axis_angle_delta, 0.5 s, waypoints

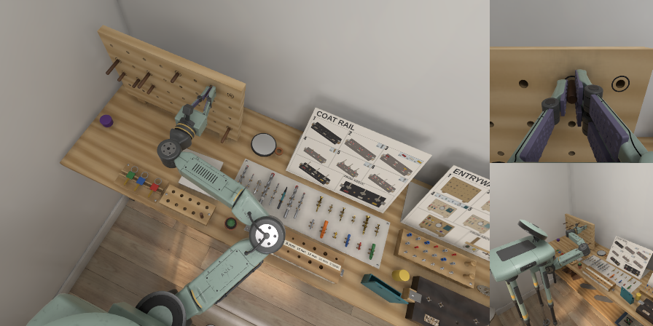R 860 200 320, 100 2 0, 2 -100 0, 9. Base. Camera 358 -109 1100, 39 12 -92, 43 -90 7

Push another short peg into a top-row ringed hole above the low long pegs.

position: 0.4 0.0 0.0; rotation: 0.02 -0.63 0.78 0.2; gripper: 2.6
base: 0.0 0.0 0.0
